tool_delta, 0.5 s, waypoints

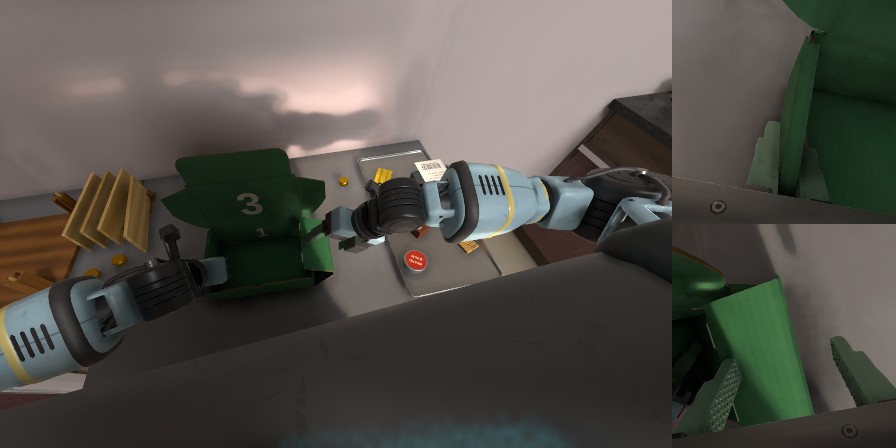R -19 480 282, -59 79 15, 81 58 11, 78. L -281 530 253, -10 80 59, 99 1 15, 9. Base. Head -14 56. Camera 1355, 0 82 57, 100 0 0

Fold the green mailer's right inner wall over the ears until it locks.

R499469518500510500476 L498501503500502501491 B500500500
